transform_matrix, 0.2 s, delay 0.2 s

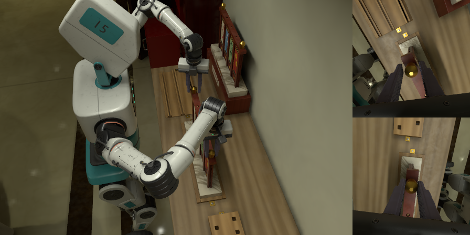R 405 -272 1069, 0 0 -100, -100 10 0, 27. L 425 87 1069, 0 0 -100, 94 -34 0, 38. Base. Camera 197 -879 2029, 9 65 -76, 98 -20 -6
right matrix: -0.099 -0.995 -0.003 0.405 -0.995 0.099 0.000 -0.272 0.000 0.003 -1.000 1.069; gripper: 0.027
left matrix: 0.342 0.940 0.001 0.425 0.940 -0.342 -0.003 0.087 -0.003 0.002 -1.000 1.069; gripper: 0.038
base: 0.000 0.000 0.000

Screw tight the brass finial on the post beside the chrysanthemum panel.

right matrix: -0.201 -0.980 -0.003 0.406 -0.980 0.201 0.001 -0.272 0.000 0.003 -1.000 1.069; gripper: 0.000
left matrix: 0.250 0.968 0.001 0.425 0.968 -0.250 -0.004 0.087 -0.004 0.002 -1.000 1.069
